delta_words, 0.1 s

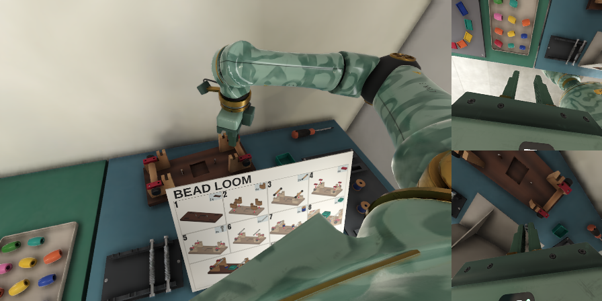R 21 398 366, 1 100 1, 34 -2 94, 8. L -422 299 25, 3 100 -6, 98 -2 18, 32. Base. Head -31 50. Camera 609, 0 77 64, 100 0 0

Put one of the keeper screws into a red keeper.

R left 70 down 7 near 16 ccw 16 close 8 L right 0 tipaway 0 B500500500 E500500
